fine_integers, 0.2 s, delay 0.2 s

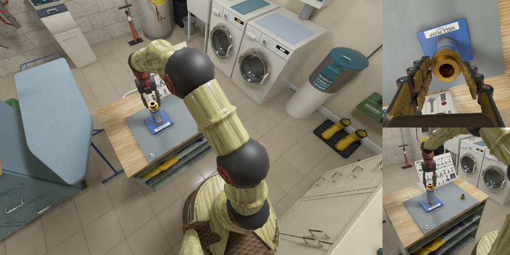R 639 296 1022, 0 0 -100, -18 98 0, 54. Camera 44 183 1732, 48 -10 -87, -19 -98 0
63901,29585,102234,2775,-31290,-41,5401

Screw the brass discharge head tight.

63907,29595,102228,2736,-31292,-44,3003
